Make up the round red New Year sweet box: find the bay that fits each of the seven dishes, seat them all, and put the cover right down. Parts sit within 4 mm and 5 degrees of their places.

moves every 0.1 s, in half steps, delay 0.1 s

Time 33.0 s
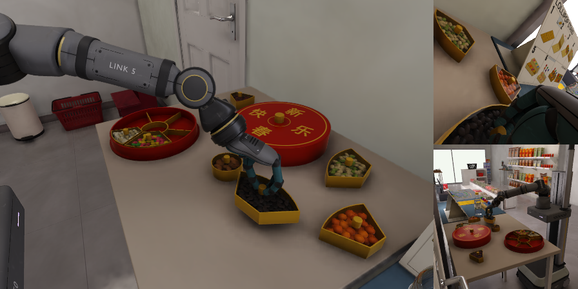C533 R517579344505600498591494459008t513529604i518550605m504550605e414515351

R421450581500452500500t501514495i499492497m500495498e417436487
R407474593500446500500i500491497e416440481
R402490598500442502500i500491497
R402496600500438502500
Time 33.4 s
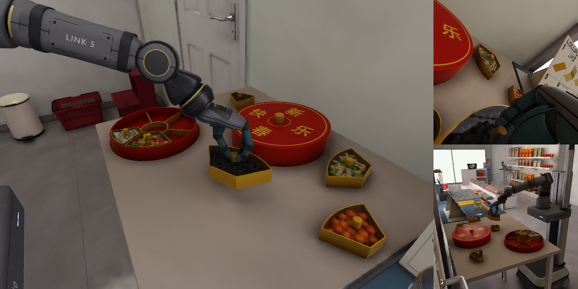C533 R502572360506600500599494490007t513530604i518549605m503550605e399503347

R402498600500434502500
R402500598500430500500
R402498598502428500500
R402498598502428500500
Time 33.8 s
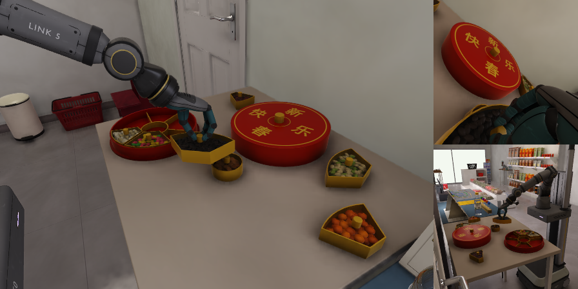C533 R484573378506600502594494533007t513530604i518549605m503549605e394491337

R402496600502428502500
R404498601500428502500
R404496601502428502500
R404496601502430502500
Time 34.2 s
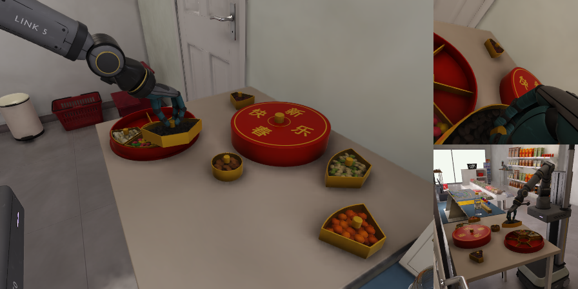C533 R465573397504600504570495571007t513530604i518549605m503549605e399485329

R404494601502432502500
R404496601502434502500e530512513
R404498599502438502500e522520526
R404500599502442502500e515528537
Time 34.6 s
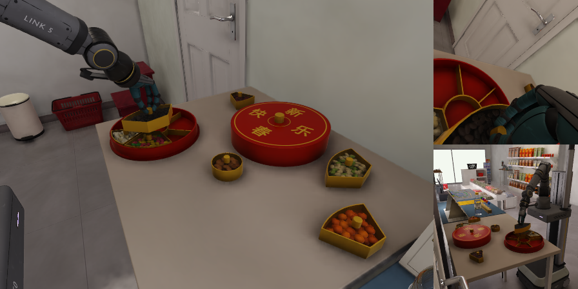C533 R447572415502600505535495593007t513530604i518549605m503549605e404486330

R411504594502450502500
R421510583502458502500
R440518564502470502500
R461524541502480502500
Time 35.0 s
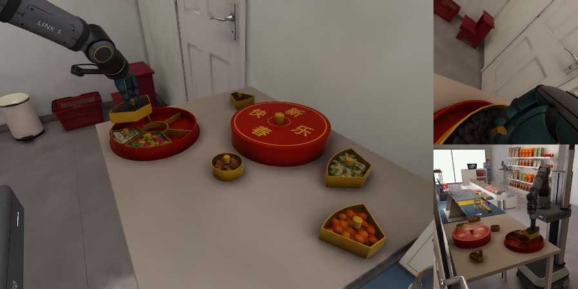C533 R432574431500600506508494600007t513530604i518549605m503549605e406492338

R481522521
R493512507500496500500
R500502502500498500500
R500498498
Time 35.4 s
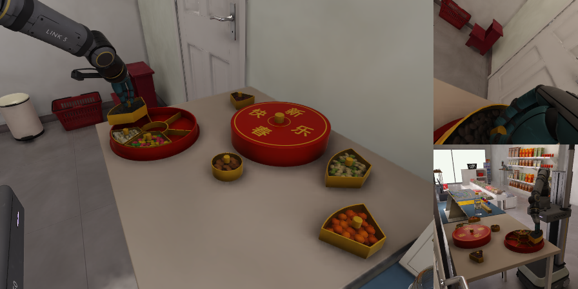C533 R429577434500600506503494600007t513530604i518549605m503550605e406495340

hold
hold
R504506499502504498500
R506516499503506496500
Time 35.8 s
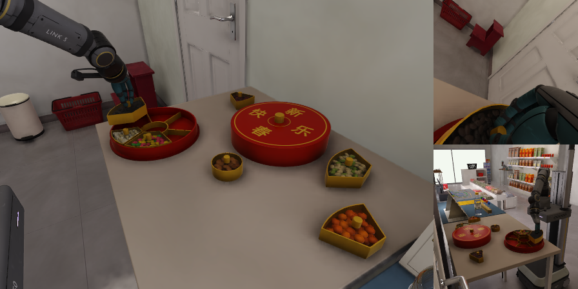C533 R429577434500600506504494600007t513530604i518549605m503550605e407495340

R504524499501506496500
R502528498
R500524498
R500518498m500494497
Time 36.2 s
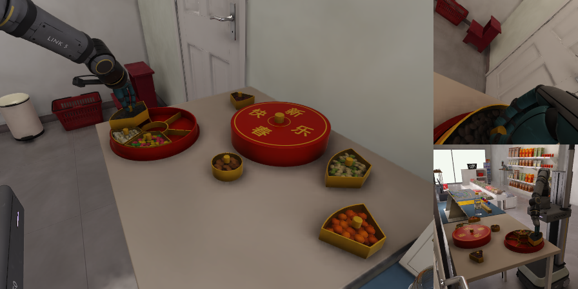C533 R430582434502600506506494600007t513530604i518549605m503550605e407496341

R500516500
R500516500
R500516500
R500516498t501510496i499494497m501496498
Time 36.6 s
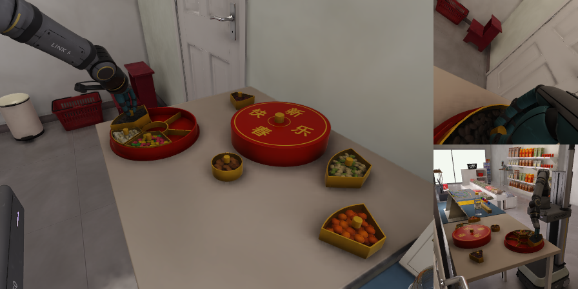C533 R430585434502600506506494600007t513530604i518549605m503549605e408498342

R500516498t500504499i500498499m500499499
R502514498t500499500i500501500m500501500
R502508498t500499500i500501500m500501500
Rt500498500i500502500m500502500
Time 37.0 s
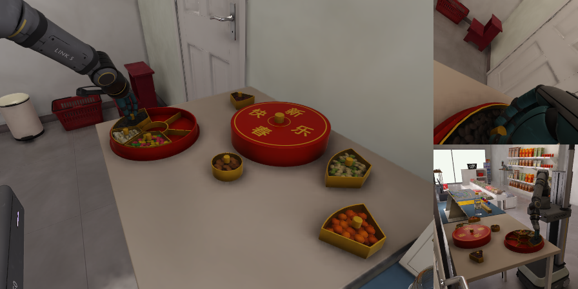C533 R430588434502600506506494600010t513528604i518551605m503551605e409499343

Rt500498500i500502500m500502500
Rt500497500i500503500m500503500
Rm500503500
R500496498t500498500
R502478498i500501500m500502500
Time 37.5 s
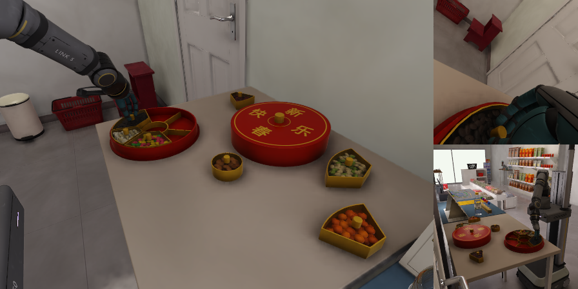C533 R430588434502600506506494600017t513525604i518554605m503554605e409499343

R505458497t500499500
R519450485
R537456469
R567470447500502500500
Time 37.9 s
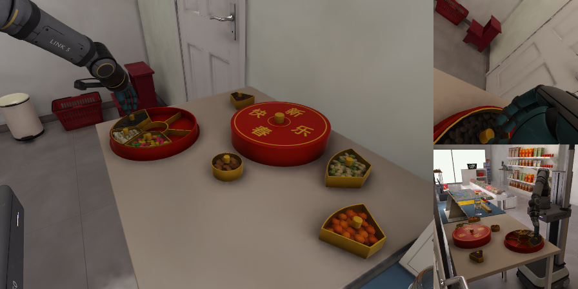C533 R432581432502600506506493600018t513524604i518555605m503555605e409495340

R587482430i500501500e541474458
R604492417500504502500e549478455
R608498413e549484455
R611500412500504502500
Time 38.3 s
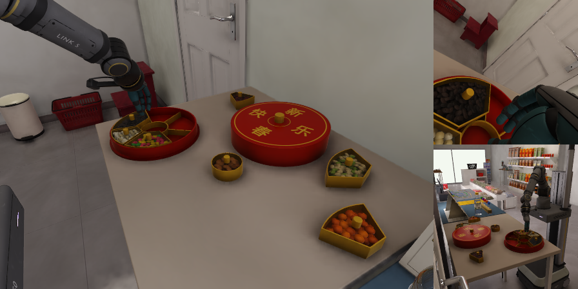C533 R449578418501600507508493599019t513524604i518556605m503556605e417491332

R611502412500504500500
R609500411500504500500
R609500411500504500500
R609500411500504502500
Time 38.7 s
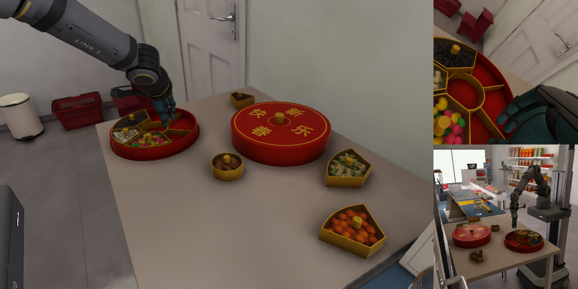C533 R469579402501600507510493599019t513524604i518556605m503556605e426490324

R611500412500504502500
R611500412500504502500
R608502413
R599504420500504500500e539526484
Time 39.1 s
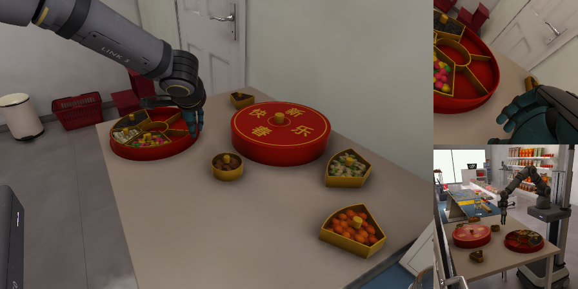C533 R489579387500600507513493599019t513524604i518556605m503556605e434493319

R586510430
R562514449
R542516466
R521512483
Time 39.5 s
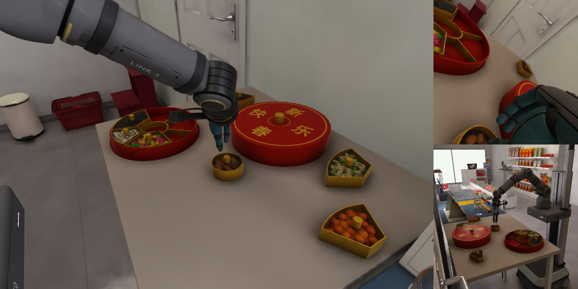C533 R502581376500600507514493599019t513524604i518556605m503556605e440498317

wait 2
R500500500
hold
R500502500
R500510500
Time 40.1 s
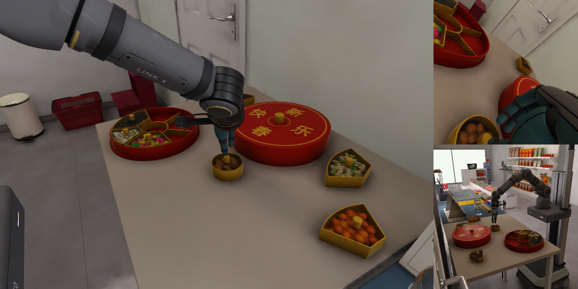C533 R503582376501600507514493599019t513524604i518556605m503556605e441498317

R500520502
R500528500498500500500
R502528500t500502500i500499500m500498500
R502526500t500504500i500497500m500496500
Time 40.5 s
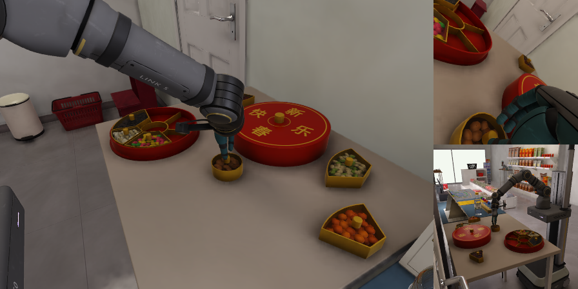C533 R503586376501600506514494599019t513524604i518555605m503555605e442500317

R500522500m500496500
R500514500t500503500i500497500m500495500
Rt500503500i500496500m500495500
Rt500503500m500495500
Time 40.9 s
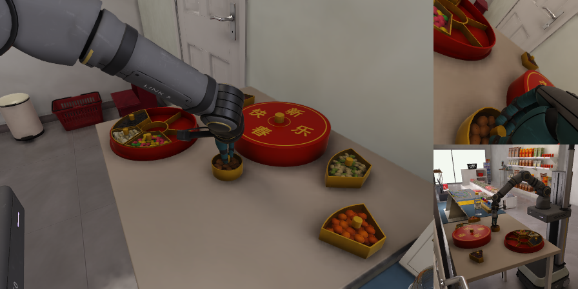C533 R503589376501600506514494599010t513528604i518552605m503550605e443502318

R500500498t500498500i500496500m501500500
Rt500503499i499499499m501499499
Rt501510497i499496498m501497498
Rt502516494i499493497m500495498
R500498500t501513496i500493498
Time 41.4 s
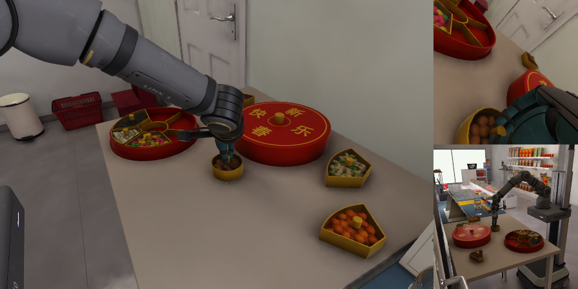C533 R503590376501600506514494599008t513529604i518550605m504549605e443502317

R500482500
R498462502t500509497i500494498m500496498
R488434512
R469418528
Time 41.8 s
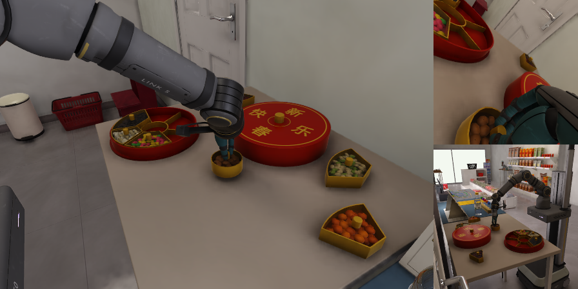C533 R502584376501600506514494599007t513529604i518550605m503549605e441499317

R441422554i499495498
R416444576
R397470594
R392486601
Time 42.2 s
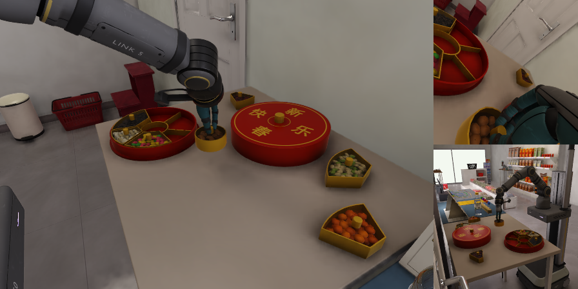C533 R489573389501600506514494599008t513529604i518550605m503549605e431492320

R390496601
R390498601m501497499e449492541
R390498601
R390500599
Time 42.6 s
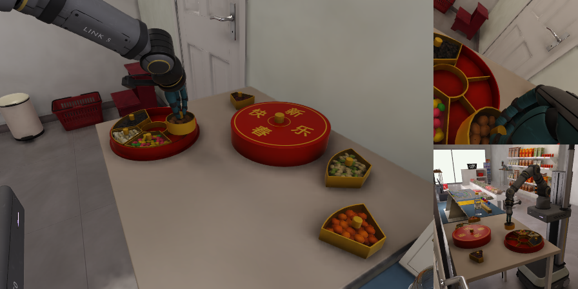C533 R468572407501600506514494599008t513529604i518550605m504549605e422490327

R397506592
R409510581
R434518559
R460524536
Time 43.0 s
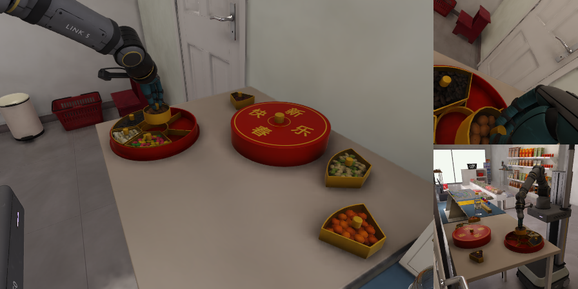C533 R451574423501600505514495599008t513529604i518550605m504549605e415492334

R483518516
R495508505
hold
hold
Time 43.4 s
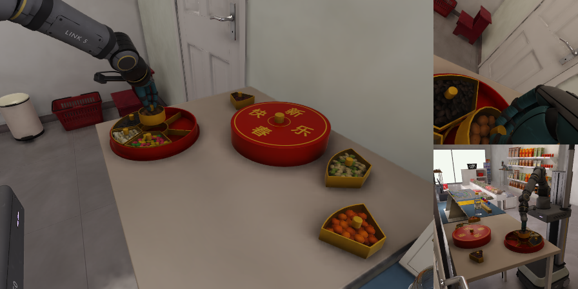C533 R449577425501600506514494599008t513529604i518550605m504549605e415494336

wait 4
R502498498
hold
hold
R501506496500502498500
R499514494
R499522494
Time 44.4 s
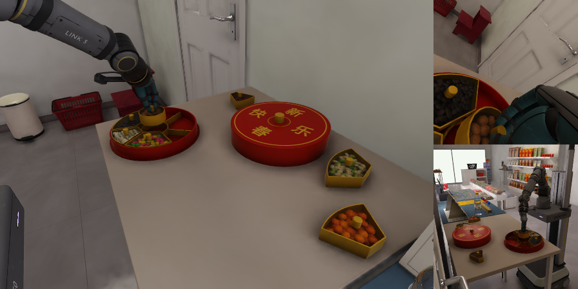C533 R449578424502600506514494599008t513529604i518550605m504549605e415494336

R501526496502500498500
R501528496
R500528498
R500526498500500500500
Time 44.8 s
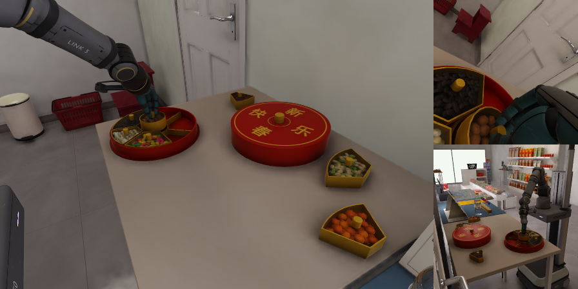C533 R449583424502600507514493599008t513529604i518550605m504549605e417495336

R502526498t500507498i500496499
R502522500t500502500i500499500m500499500
R502516500t500499500i500501500m500501500
R500510498t500499500i500501500m500501500
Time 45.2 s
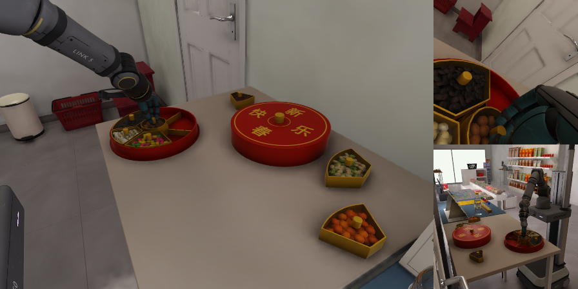C533 R449587424502600506514493599010t513528604i518551605m504550606e419497337

Rt500498500i500502500m500502500
Rt500498500i500503500m500503500
Rt500498500
hold
R502496500t500498500m500503500
R502486500
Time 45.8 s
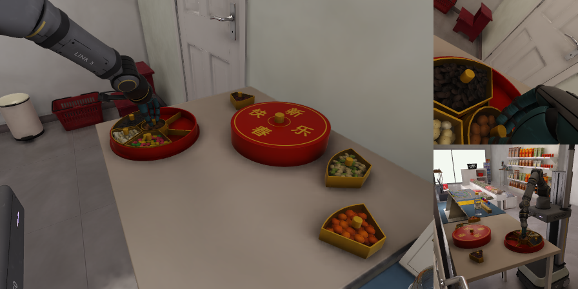C533 R449588424502600506514493599016t513525604i518555605m504553605e420497337

R502474498t500498500
R500454498
R500438498i500501500
R500424498
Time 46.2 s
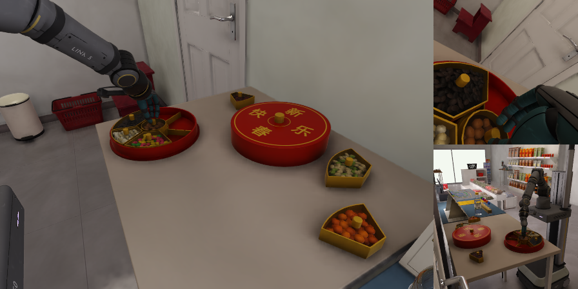C533 R449583424502600506514493599019t513524604i518555605m504556605e416494336

R502424498
R502438498
R502456498
R502476498
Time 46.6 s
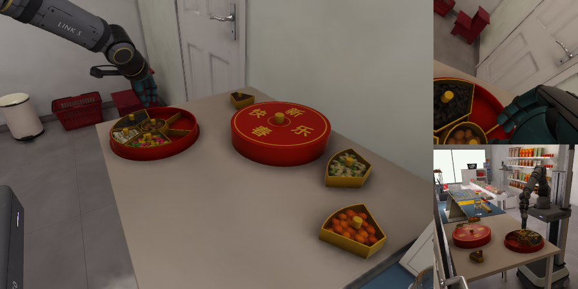C533 R449570424502600506514493599019t513523604i518556605m504556605e412490333

hold
R502496498
hold
hold
B502502499
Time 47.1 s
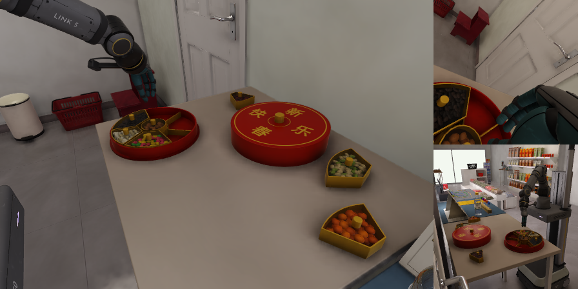C533 R449568424502600506514493599019t513523604i518556605m504556605e412490333

B509509497
B519520495
B529530492
B536537490
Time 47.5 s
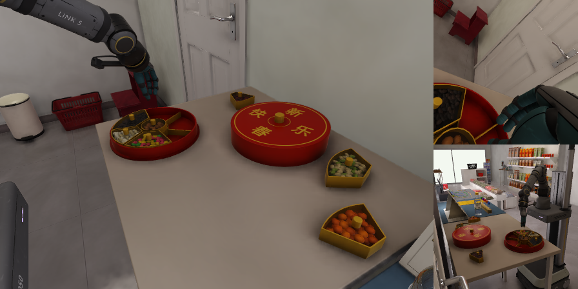C533 R452568430503600507515493599019t513523604i518556605m504556605e415490342

B541541488
B544544488
B544544488
B541541488
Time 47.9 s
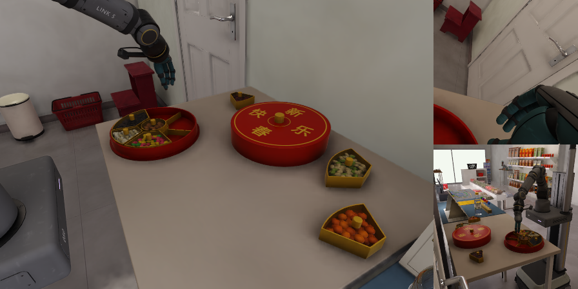C533 R462568452503600506519493598019t513523604i518556605m504556605e423490366

B535536489
B527528492
B518519495
B509509498
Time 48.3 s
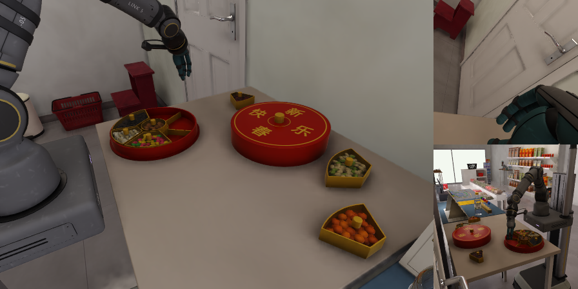C533 R472569470503600506521494597019t513523604i518556605m504556605e428490382

hold
hold
hold
hold
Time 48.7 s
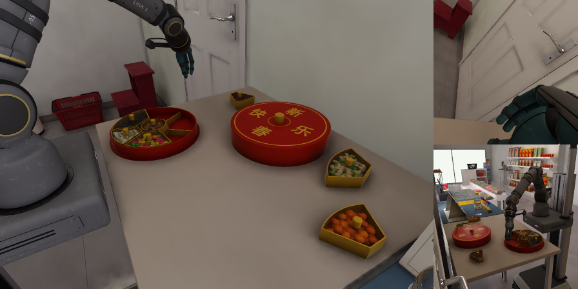C533 R472568470503600506522493597019t513523604i518556605m504556605e429490382

hold
hold
R514500498500502502500
R532500501502506502500
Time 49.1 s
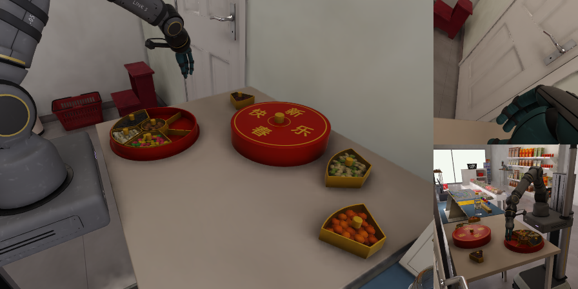C533 R473568471503600506522493597019t513523604i518556605m504556605e429490383

R560504503501512504500
R582506504503518509500
R608510506504528513500
R626514509506536515500
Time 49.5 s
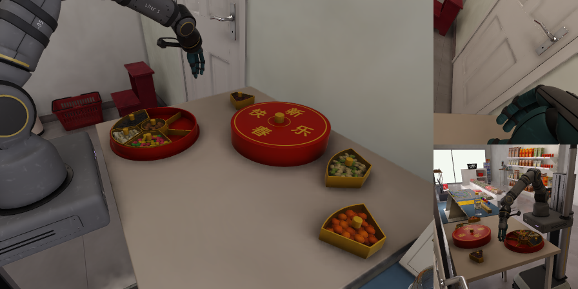C533 R486569472499600507532494594019t513523604i518556605m504556605e435496386

R634522508506540515500
R634530508508540515500
R618538508508534511500
R596542505509526509500
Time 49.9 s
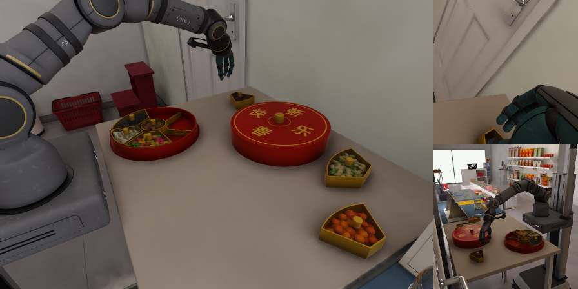C533 R509574474491599512555495584019t513523604i518556605m504556605e446514392

R560542503505518505500
R534538501504512503500
R514524500
R506510499502502500500
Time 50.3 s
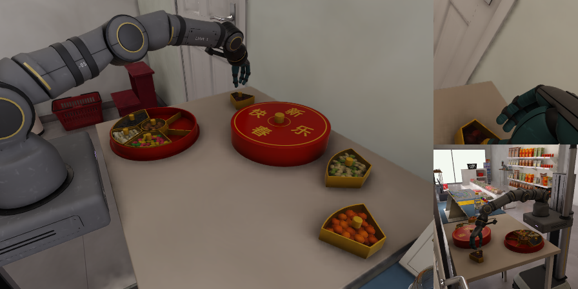C533 R517582475490598515562495578019t513523604i518556605m504556605e451527392

hold
hold
hold
R498508498
R498520498
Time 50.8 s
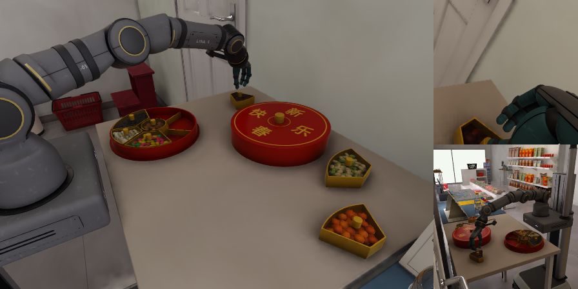C533 R518582474490598515562494578019t513523604i518556605m504556605e452527392

R499528496
R501532496t500502500i500499500m500497499
R501528496t500504500i500496500m500495499
R500524498t500504500m500495500
